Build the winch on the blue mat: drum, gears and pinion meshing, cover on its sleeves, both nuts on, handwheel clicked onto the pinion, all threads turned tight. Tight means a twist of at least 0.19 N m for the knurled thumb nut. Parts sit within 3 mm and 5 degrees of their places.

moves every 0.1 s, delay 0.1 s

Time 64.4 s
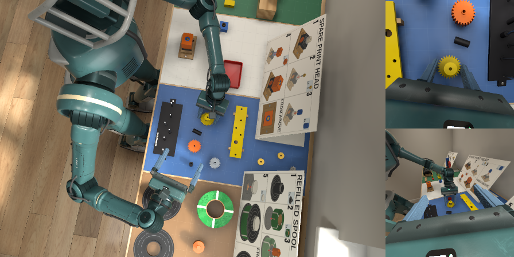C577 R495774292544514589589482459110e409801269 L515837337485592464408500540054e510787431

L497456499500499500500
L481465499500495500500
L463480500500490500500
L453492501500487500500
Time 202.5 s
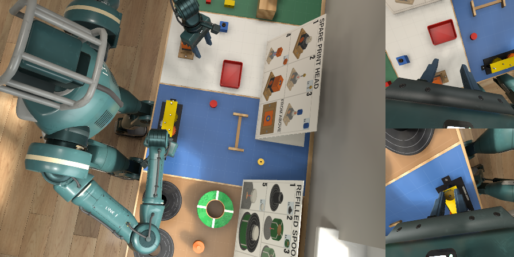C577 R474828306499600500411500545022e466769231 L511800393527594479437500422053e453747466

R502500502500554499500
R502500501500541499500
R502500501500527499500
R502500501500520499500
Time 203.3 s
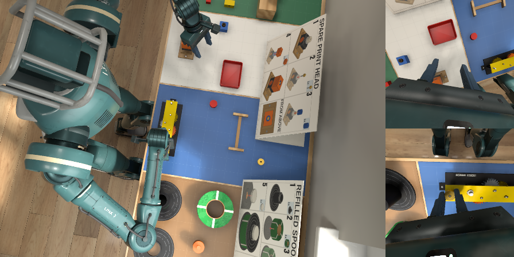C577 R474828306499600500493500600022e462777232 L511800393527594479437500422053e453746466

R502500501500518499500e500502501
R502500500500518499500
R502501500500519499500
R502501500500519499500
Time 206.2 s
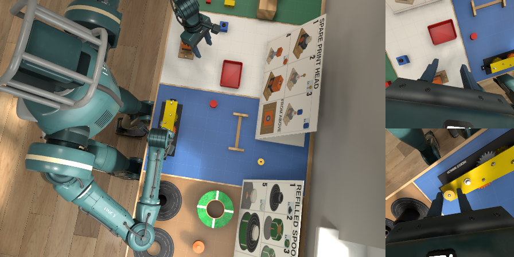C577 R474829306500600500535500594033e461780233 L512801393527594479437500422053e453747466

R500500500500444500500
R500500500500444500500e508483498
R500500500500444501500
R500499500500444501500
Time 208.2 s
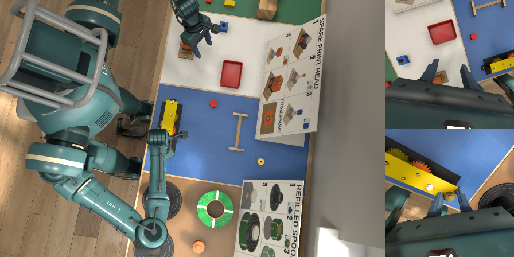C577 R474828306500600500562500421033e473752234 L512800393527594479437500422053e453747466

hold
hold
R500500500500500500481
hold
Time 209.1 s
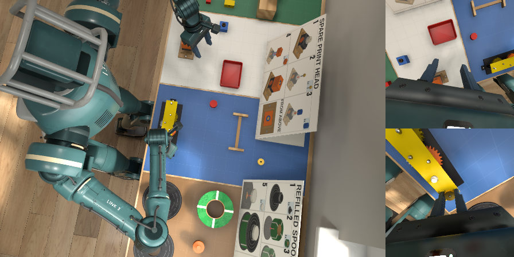C577 R474829306500600500584500446022e473750235 L512800393527594479437500422053e453747466

R501500500500542500500
R501500500500551500500
R501500500500551500500
R501500500500551500500
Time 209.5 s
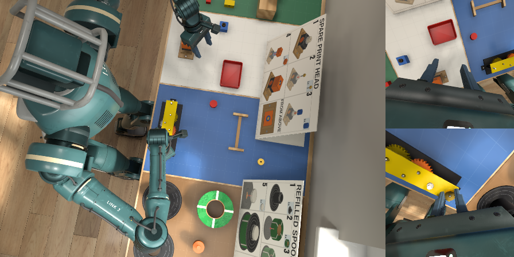C577 R474829306500600500549500413022e472752234 L512800393527594479437500422053e453747466

R501500500500551500500
R500500500500551500500
R500500501500551500500e497509498
R500500501500551500500
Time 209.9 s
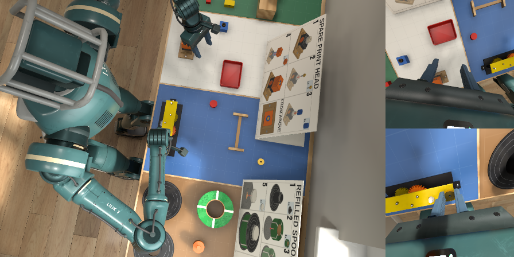C577 R474829306500600500476500403022e471758233 L512800393527594479437500422053e453747466

R501500501500551500500
R501500501500551500500
R501500501500552500500
R501500501500551499500
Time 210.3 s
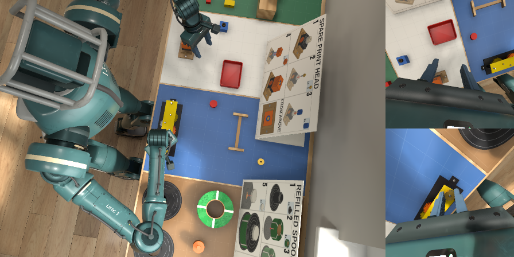C577 R474829306500600500416499446022e469762232 L511800393527594479437500422053e453747466

R501500502500551499500
R501500502500551500500e497509500
R501500502500551500500
R502500502500551499500
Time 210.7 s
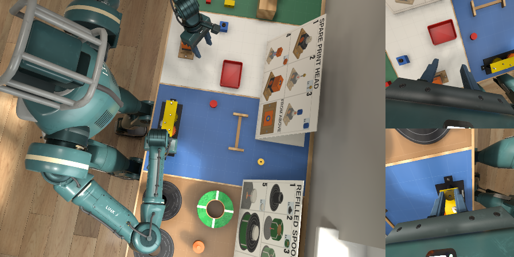C577 R474829306499600499402500519022e467767232 L511800393527594479437500422053e453747466

R502500502500550499500
R502500502501542499500
R502500501501532499500
R502500501500528499500
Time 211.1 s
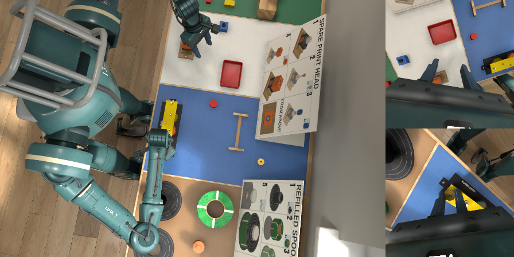C577 R474829306499600499437500578022e464772232 L511800393527594479437500422053e453747466

R502500501500526499500
R502500501500519499500
R502500501500513499500
R502500501500510499500
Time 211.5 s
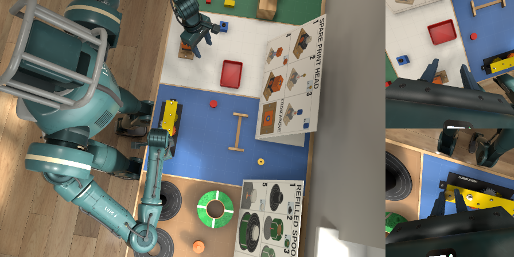C577 R474829306499600500469500595022e463775232 L511800393527594479437500422053e453747466

R502500501500509499500e501499500
R502500501500508499500
R502500501500508499500
R502500501500509499500
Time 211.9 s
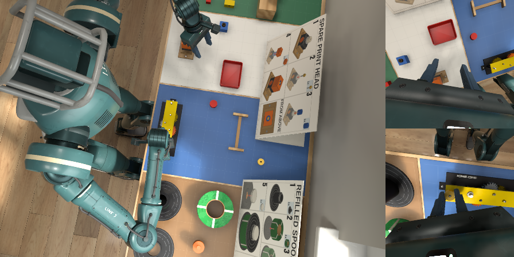C577 R474829306499600500482500598022e463776232 L511800393527594479437500422053e453747466

R502500501500509499500
R502500501500509499500
R502500501500509499500
R502500501500509499500
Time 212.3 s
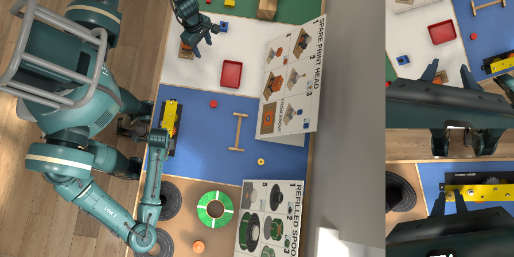C577 R474829306499600500496500600022e462777232 L511800393527594479437500422053e453747466

R502500501500509499500
R502500501500508499500
R502500500500508499500
R502500500500509499500
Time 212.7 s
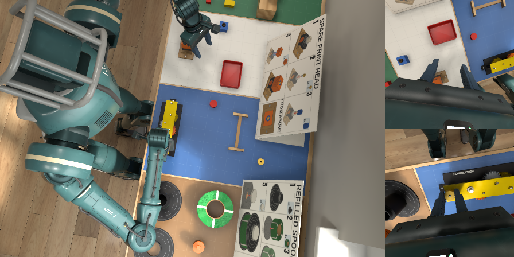C577 R474829306499600500509500600022e462778232 L511800393527594479437500422053e453747466

R502500500500510499500
R502500500500509499500
R500500500500498500500
hold
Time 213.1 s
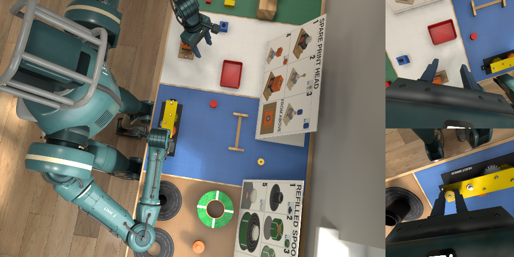C577 R474829306499600500522500598022e461779232 L511800393527594479437500422053e453747466

hold
hold
hold
R500500500500501500500
R500500500500503500500
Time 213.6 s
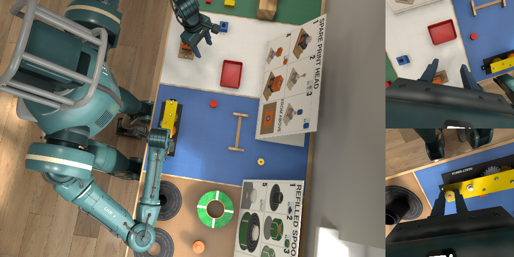C577 R474829306499600500518500598022e461779232 L512800393527594479437500422053e453747466

R500500500500504500500
hold
hold
R500500500500501500518
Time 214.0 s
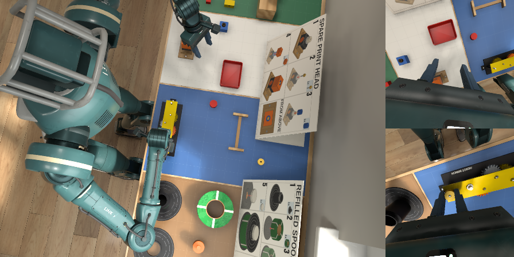C577 R474829306499600500521500598022e461779232 L512800393527594479437500422053e453747466

hold
R500500500500500500500
hold
R500500500500496500500
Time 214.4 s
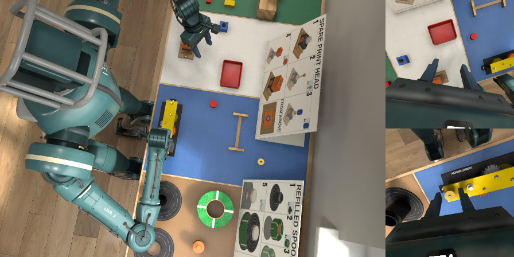C577 R474829306499600500521500598040e461779232 L512800393527594479437500422053e453747466

R500500500500478500500
R500500500500457500500
R500500500500447500500
R500500500500445500500
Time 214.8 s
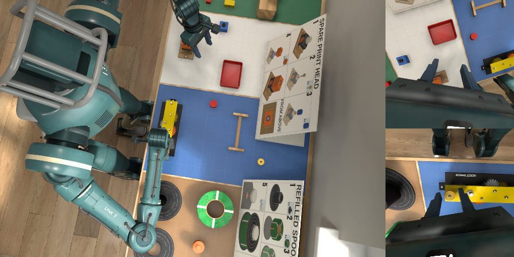C577 R474829306499600500479500598040e462777232 L512800393527594479437500422053e453747466

R500500500500445500500e509483500
R500500500500445500500
R500500500500445500500
R500500500500445500500
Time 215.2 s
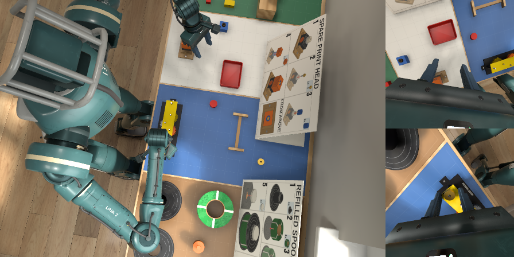C577 R474829306500600499414500552040e465770232 L512801393527594479437500422053e453747466

R500499500500445500500
R500499500499445500500
R500500500500445500500
R501500500500445500500
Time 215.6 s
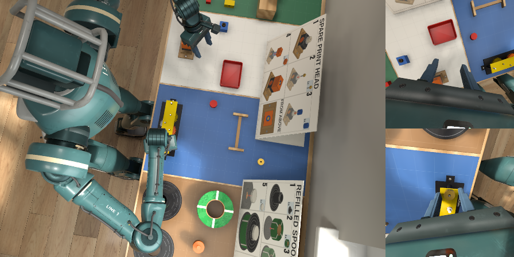C577 R474829306501600499404500473040e468765232 L512800393527594479437500422053e453747466

R501500500500445500500e506484502
R500500500500445500500
R500500500500445500500
R500500500500445500500
